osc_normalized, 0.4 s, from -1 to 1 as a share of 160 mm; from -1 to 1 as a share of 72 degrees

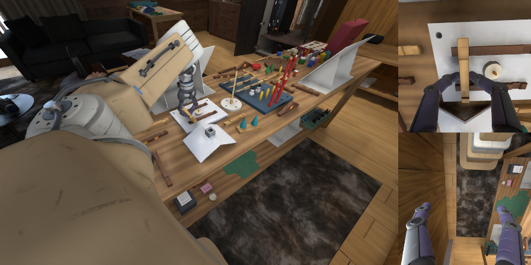R 367 -177 304, 0 0 -100, 0 100 0, 126, tips 0 -74 146, 0 74 147. L 386 613 44, 0 0 -100, 100 -2 0, 12, tips 0 14 145, 0 -14 146. Base. Head 55 45. Camera 74 69 537, 40 58 -71, 82 -57 0

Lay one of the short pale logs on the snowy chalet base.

[0.000, 0.000, 0.000, 0.000, 0.000, 0.000, -1.00, 0.000, 0.000, 0.000, 0.000, 0.000, 0.000, 0.002, -0.004, -0.051, 0.000, 0.000, 0.000, 1.00, 0.000, 0.000, 0.000, 0.000, 0.000, 0.000, 0.000, 0.000, 0.000, 0.000, 0.000]
